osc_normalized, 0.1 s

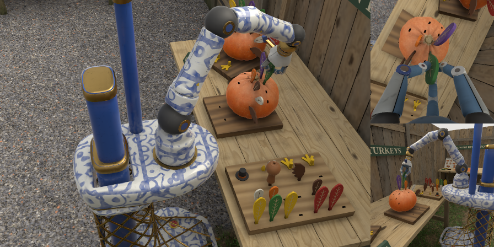R 513 262 305, 0 47 -88, 100 0 0, 1, tips 0 -11 145, 5 5 143, -5 5 143. Base. Camera -123 -958 1230, 16 72 -68, 98 -22 0

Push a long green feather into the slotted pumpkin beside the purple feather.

[-0.003, 0.014, -0.039, 0.000, 0.000, 0.000, 0.74, 0.000, 0.000, 0.000, 0.000, 0.000, 0.000, 0.000, 0.000, 0.000, 0.000, 0.000, 0.000]
